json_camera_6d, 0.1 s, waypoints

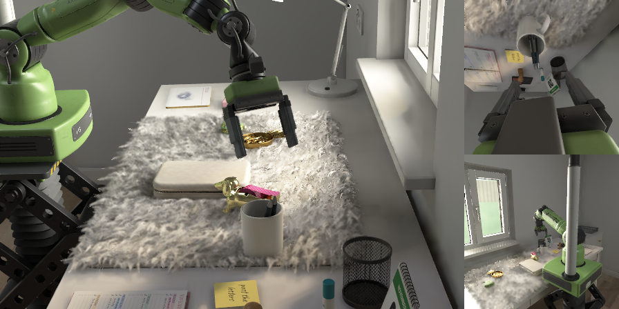R 63 -17 1268, 25 96 -11, 92 -20 34, 94. Camera 697, -5 -92 -39
{"arm": {"position": [0.063, -0.017, 1.268], "rotation": [-0.305, 0.182, 0.935, 0.920, -0.197, 0.339], "gripper": 0.094}}

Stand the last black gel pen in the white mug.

{"done": true}
